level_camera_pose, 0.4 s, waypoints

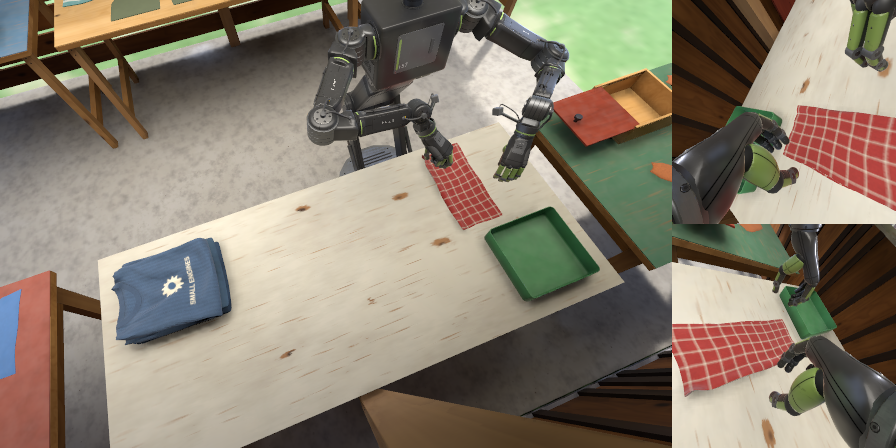R 307 972 706, -3 100 3, 86 4 -51, 38, tips 15 20 125, 24 73 125, 7 74 125, -10 40 66, -22 39 59. L 523 980 665, 2 100 7, 36 -7 93, 38, tips 15 -20 124, 21 -73 125, 4 -73 126, -12 -74 121, -28 -75 109. Base. Camera 1138, -4 90 43, 100 4 0
R577743427497600503586504449038t500500500i500500500m500500500r500500500l500500500 L631745416502600507536493593038t500500500i500500500m500500500r500500500l500500500 B500500500

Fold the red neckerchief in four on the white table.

R582736412494599508570510429038r500500499 L644737434501599511508489599038t500500501r499500500
